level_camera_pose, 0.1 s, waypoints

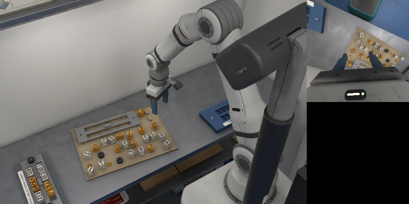R -13 959 1003, 0 100 -1, -55 0 -84, 67. Base. Camera 1159, -3 68 73, 100 4 0
R497740501500600499445500416067 B500500500

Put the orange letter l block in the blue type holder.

R489747517501600499488499401032
